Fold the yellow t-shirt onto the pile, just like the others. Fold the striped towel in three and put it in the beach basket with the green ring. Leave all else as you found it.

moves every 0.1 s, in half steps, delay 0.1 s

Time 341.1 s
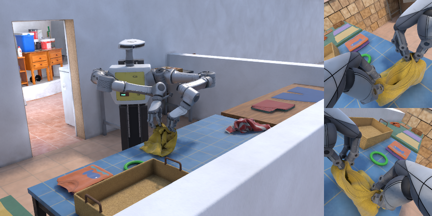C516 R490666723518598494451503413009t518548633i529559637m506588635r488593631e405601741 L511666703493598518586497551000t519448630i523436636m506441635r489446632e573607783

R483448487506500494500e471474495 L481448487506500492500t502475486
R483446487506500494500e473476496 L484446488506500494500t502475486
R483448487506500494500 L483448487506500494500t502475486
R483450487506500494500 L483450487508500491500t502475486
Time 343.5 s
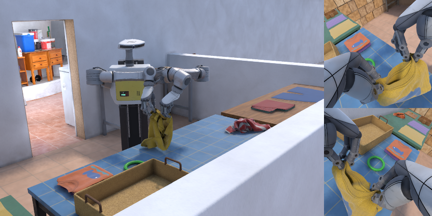C516 R482640716530595507452521415009t518548633i529559637m506588635r488593631e390590739 L504640695505595530584480550000t519448630i523436636m506441635r489446632e561595770

Lt502475486
Lt502475486
Lt502475486
Lt502475486
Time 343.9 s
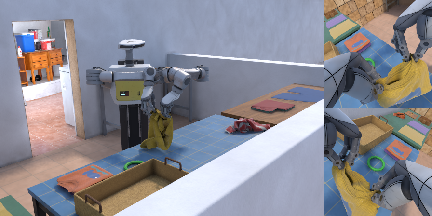C516 R483640716530595507452521415009t518548633i529559637m506588635r488593631e390590739 L504640695505595530584480550000t519448630i523436636m506441635r489446632e561595770

Lt502475486
Lt502475486
Lt502475486
Lt502475486
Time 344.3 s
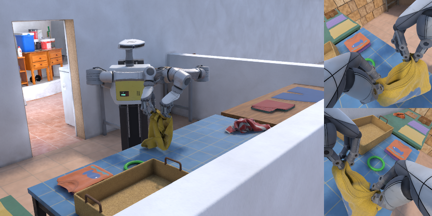C516 R483640716530595507452521415009t518548633i529559637m506588635r488593631e390590739 L504640695505595530584480550000t519448630i523436636m506441635r489446632e561595770

Lt502475486
Lt502475486
Lt502475486
Lt502475486
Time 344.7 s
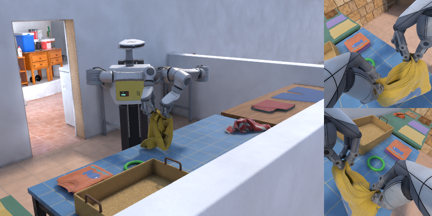C516 R483640716530595507452521415009t518548633i529559637m506588635r488593631e390590739 L504640695505595530584480550000t519448630i523436636m506441635r489446632e561595770

Lt502475486
Lt502475486
Lt502475486
Lt502475486
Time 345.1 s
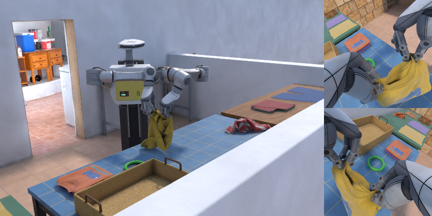C516 R483640716530595507452521415009t518548633i529559637m506588635r488593631e390590739 L504640695505595530584480550000t519448630i523436636m506441635r489446632e561595770

Lt502475486
Lt502475486
Lt502475486
Lt502475486
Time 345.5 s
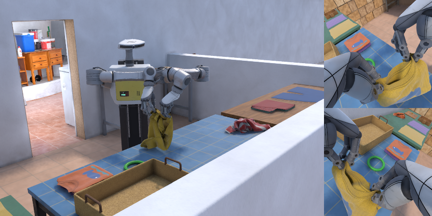C516 R483640716530595507452521415009t518548633i529559637m506588635r488593631e390590739 L504640695505595530584480550000t519448630i523436636m506441635r489446632e561595770

Lt502475486
Lt502475486
Lt502475486
Lt502475486
Lt502475486
Lt502475486
Lt502475486
Lt502475486
Lt502475486
Lt502475486
Lt502475486
Lt502475486
Lt502475486
Lt502475486
Lt502475486
Lt502475486
Lt502475486
Lt502475486
Lt502475486
Lt502475486
Re506512498 Lt502475486
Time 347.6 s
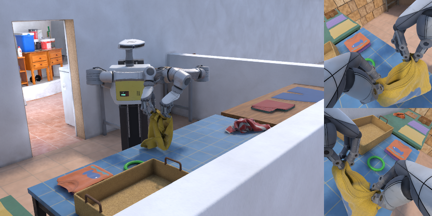C516 R483640716530595507452521415009t518548633i529559637m506588635r488593631e390590739 L504640695505595530584480550000t519448630i523436636m506441635r489446632e561595770

Re507532496 Lt502475486
Re506550494 Lt502475486
R493510498 L495508497t502475486
R487524492e489508497 L487522492t502475486
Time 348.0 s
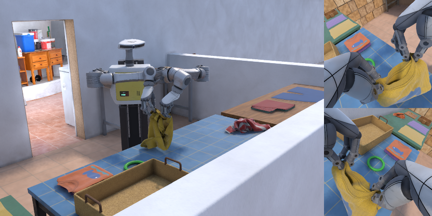C516 R482640716530595507452521415009t518548633i529559637m506588635r488593631e391595738 L504640695505595530584480550000t519448630i523436636m506441635r489446632e561595770

R483532487e487500498 L481534487502500499500t502475486
R481534485e484512497 L481536485t502475486
R481536487e486522496 L481536485t502475486
R483536487e484520497 L483534487t502475486
